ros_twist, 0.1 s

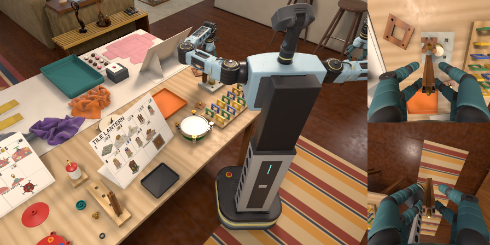R 376 -538 304, 0 -1 -100, -52 -85 0, 36, tips 19 -26 131, 19 26 131, -19 16 130, -19 -15 130. L 537 300 205, 0 0 -100, -72 -69 0, 35, tips 19 26 131, 19 -26 131, -19 -15 130, -19 15 129. Base. Camera -936 457 1157, 69 0 -72, -1 -100 -1

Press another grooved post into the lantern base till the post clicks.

right_twist: {linear: {x: 0.000, y: 0.000, z: 0.000}, angular: {x: 0.00, y: 0.00, z: 0.00}}
right_gripper: {position: 0.036}
right_thumb: {thumb_x: 0.000, thumb_y: 0.000, thumb_z: 0.000}
right_index: {index_x: 0.000, index_y: 0.000, index_z: 0.000}
right_middle: {middle_x: 0.000, middle_y: 0.000, middle_z: 0.000}
right_ring: {ring_x: 0.000, ring_y: 0.000, ring_z: 0.000}
left_twist: {linear: {x: 0.010, y: 0.000, z: -0.033}, angular: {x: 0.00, y: 0.00, z: 0.00}}
left_gripper: {position: 0.035}
left_thumb: {thumb_x: 0.000, thumb_y: 0.000, thumb_z: 0.000}
left_index: {index_x: 0.000, index_y: 0.000, index_z: 0.000}
left_middle: {middle_x: 0.000, middle_y: 0.000, middle_z: 0.000}
left_ring: {ring_x: 0.000, ring_y: 0.000, ring_z: 0.000}
cmd_vel: {linear: {x: 0.000, y: 0.000}, angular: {z: 0.00}}
